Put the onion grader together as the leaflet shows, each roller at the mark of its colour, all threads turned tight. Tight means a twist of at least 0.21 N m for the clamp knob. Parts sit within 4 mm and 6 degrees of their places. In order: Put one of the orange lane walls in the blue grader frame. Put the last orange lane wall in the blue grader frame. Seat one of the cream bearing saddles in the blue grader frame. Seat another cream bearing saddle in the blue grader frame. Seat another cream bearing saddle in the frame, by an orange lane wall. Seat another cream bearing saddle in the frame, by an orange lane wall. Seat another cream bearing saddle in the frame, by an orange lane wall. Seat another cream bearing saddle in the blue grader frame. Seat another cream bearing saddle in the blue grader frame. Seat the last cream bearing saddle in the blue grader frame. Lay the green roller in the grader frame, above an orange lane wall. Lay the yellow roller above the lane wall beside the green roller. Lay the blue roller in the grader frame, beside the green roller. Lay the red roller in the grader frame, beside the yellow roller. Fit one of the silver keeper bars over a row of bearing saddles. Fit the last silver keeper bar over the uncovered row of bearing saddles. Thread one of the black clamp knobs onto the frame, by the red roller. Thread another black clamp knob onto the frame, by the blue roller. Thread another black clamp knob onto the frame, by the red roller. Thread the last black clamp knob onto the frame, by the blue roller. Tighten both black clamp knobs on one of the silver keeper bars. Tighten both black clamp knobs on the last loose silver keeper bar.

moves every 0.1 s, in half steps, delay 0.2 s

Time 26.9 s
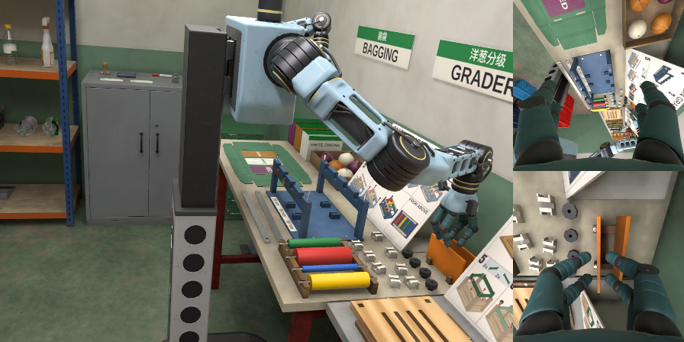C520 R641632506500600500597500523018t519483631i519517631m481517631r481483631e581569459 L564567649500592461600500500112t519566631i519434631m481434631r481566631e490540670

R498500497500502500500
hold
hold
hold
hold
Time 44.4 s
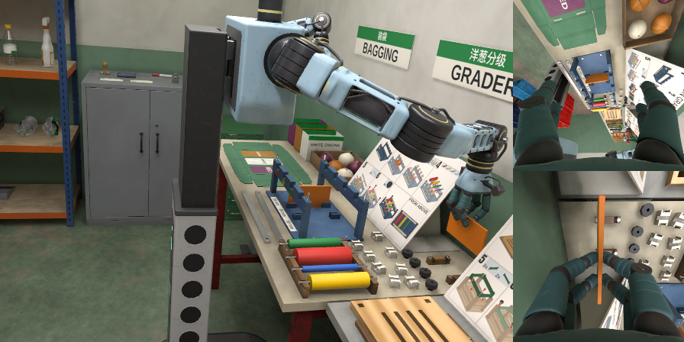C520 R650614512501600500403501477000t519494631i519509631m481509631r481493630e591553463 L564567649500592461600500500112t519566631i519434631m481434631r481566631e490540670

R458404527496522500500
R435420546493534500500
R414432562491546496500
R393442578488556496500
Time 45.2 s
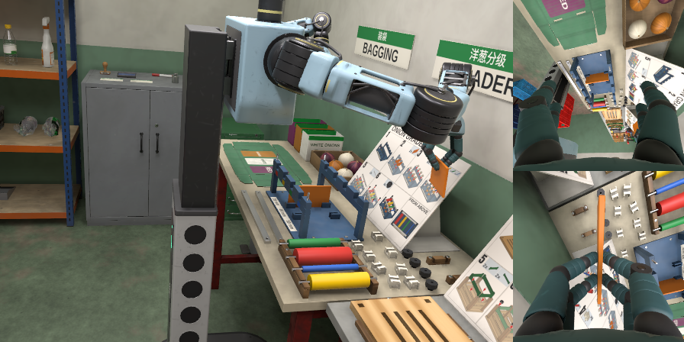C520 R627588530504599490403506522000t519494631i519509631m481509631r481493630e594544466 L563567649500592461600500500112t519566631i519434631m481434631r481566631e490540670

R358498598486576485500e525430605
R360510596486576485500e513440620
R362522595486574483500e503466635
R363536594487572480500e493498642
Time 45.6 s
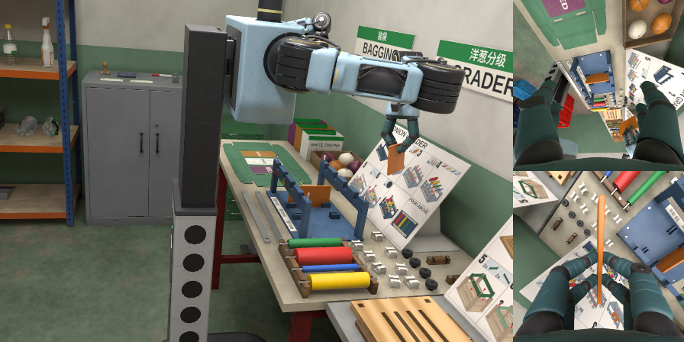C520 R604587547506598479421518559000t519494631i519509631m481509631r481493630e599532482 L563567649500592461600500500112t519566631i519434631m481434631r481566631e490539670

R366552591489570479500e480530643
R374568585490564478500 Le503498501
R388582577493556478500t500524485m500463472
R408588561495546482500
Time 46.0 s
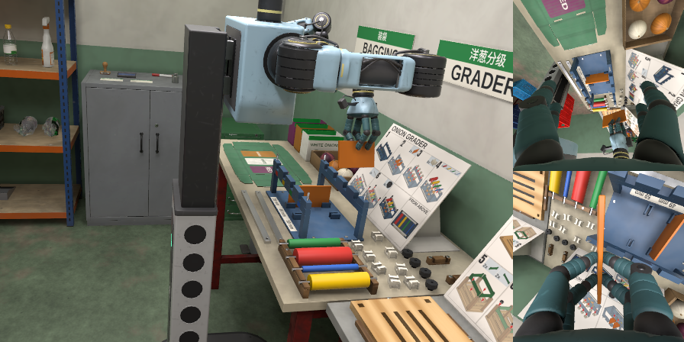C520 R583594562507595469453531583000t519494631i519509631m481509631r481493630e597534505 L563567649500592461600500500112t519566631i519434631m481434631r481566631e490540670

R433584543497532488500
R455574526499522491500
R470568517500514496500 L500498496
R480564510
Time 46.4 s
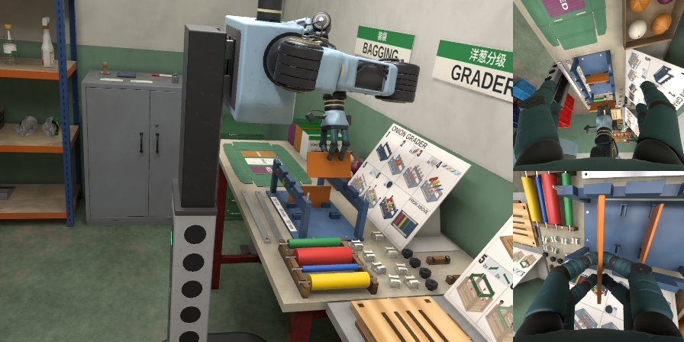C520 R570609572509593463476538590000t519494631i519509631m481509631r481493630e590541520 L563567649500592461600500500112t519566631i519434631m481434631r481566631e490539670

R487564506502506499500
R492568503
R496574500502502499500
R499576498
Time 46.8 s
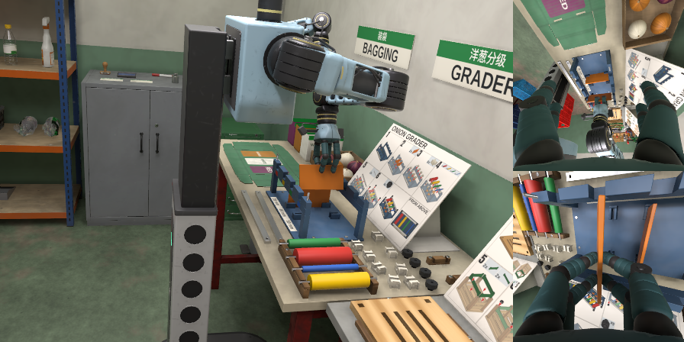C520 R569619573508593463479538590000t519494631i519509631m481509631r481493630e587547523 L564567649500592461600500500112t519566631i519434631m481434631r481566631e490539670

R498570497
R498556497
R496536498
R499518498
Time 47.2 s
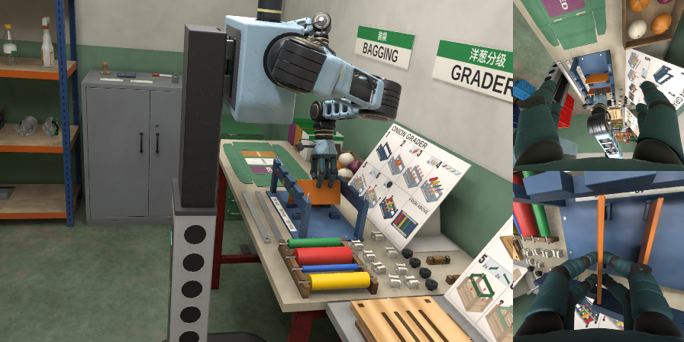C520 R569632573508593463480538590000t519494631i519509631m481509631r481493630e584553524 L564567649500592461600500500112t519566631i519434631m481434631r481566631e490539670

hold
hold
hold
R498508494504496502500
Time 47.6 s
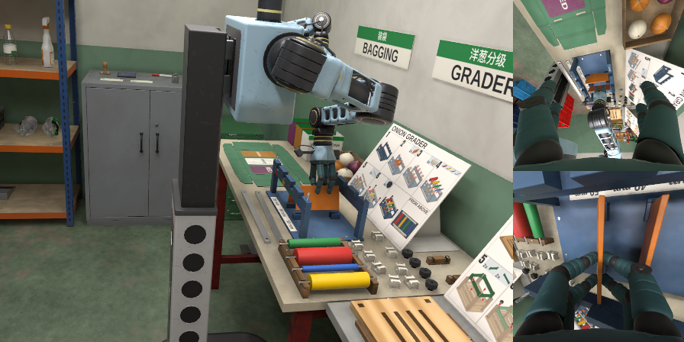C520 R569633573508593463479538590000t519494631i519509631m481509631r481493630e584555524 L564567649500592461600500500112t519566631i519434631m481434631r481566631e490539670

R499516491507494503500
R498518494t500524486i500462471m500463471
R498512501
R497508507
R497504507503500501500
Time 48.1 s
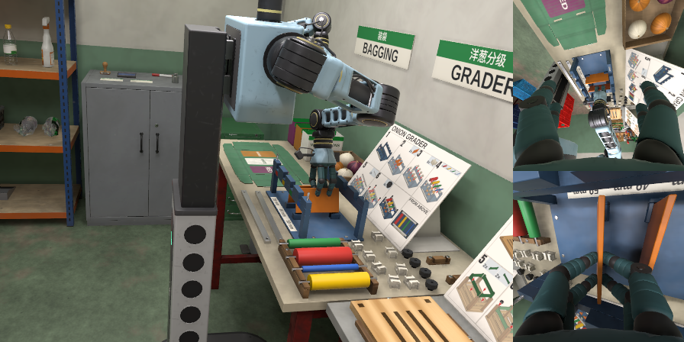C520 R569636573508594466477535591000t519494631i519509631m481508631r481493630e584556523 L564567649500592461600500500112t519566631i519434631m481434631r481566631e490539670

R498504497514500503500
R502500485528500506500
R504498473541500509500e551488416
R506500468545500511500
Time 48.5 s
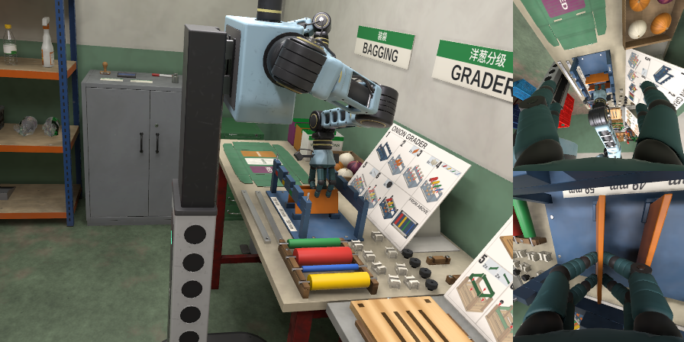C520 R568637573507595469476531592000t519494631i519509631m481508631r481493630e586556520 L563567650500592461600500500112t519566631i519434631m481434631r481566631e490539670

R504500473536500508500
hold
hold
hold
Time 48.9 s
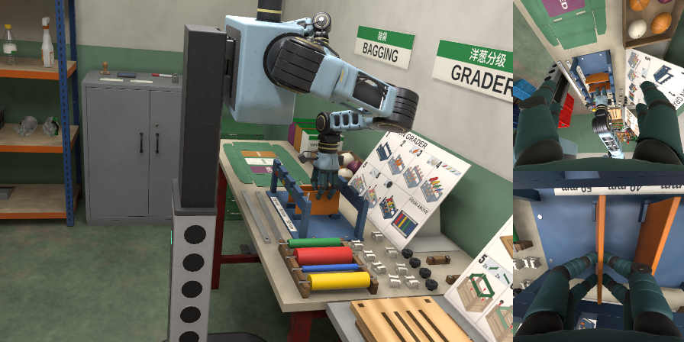C520 R569637570502600491475509596000t519494631i519509631m481509631r481493630e592554507 L564567649500592461600500500112t519566631i519434631m481434631r481566631e490539670

hold
hold
hold
R498504494507500503500
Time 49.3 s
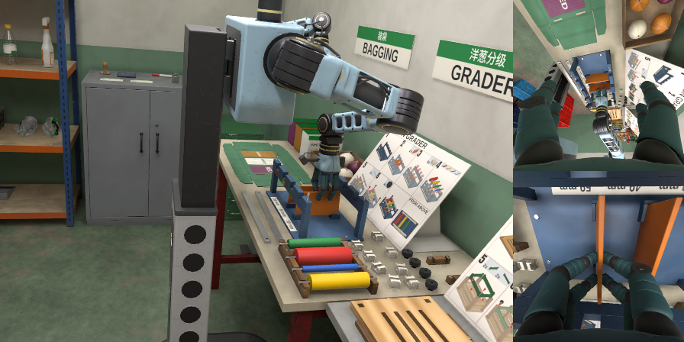C520 R569637569502600493475507597000t519494631i519509631m481509631r481493630e592554506 L564567649500592461600500500112t519566631i519434631m481434631r481566631e490539670

R500510488512500504500
R500516486518500505500
R500516486519500504500
R501510490515500505500
R498504494
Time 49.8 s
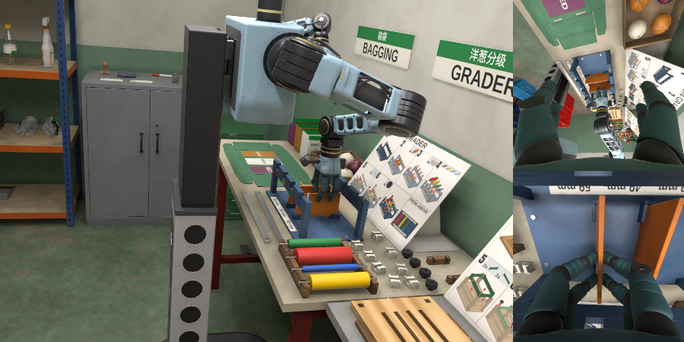C520 R569638568500600499475501597000t519494631i519509631m481509631r481493630e593555500 L564567649500592461600500500112t519566631i519434631m481434631r481566631e490539670

hold
hold
hold
hold
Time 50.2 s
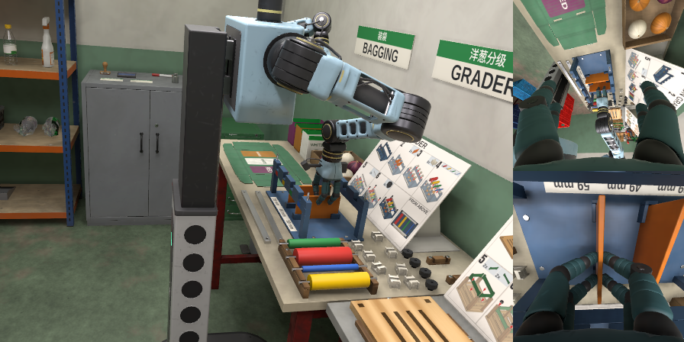C520 R570639568498600504475495597000t519494631i519509631m481509631r481493630e594556498 L564567649500592461600500500112t519566631i519434631m481434631r481566631e490539670

Rt500518490i500469480m500470480r500527482
Rt500506497i500489495m500489495r500510495
Rt500499500i500501500m500501500r500499500
Rt500497500i500503500m500503500r500497500
Rt500495500i500505500m500505500r500495500
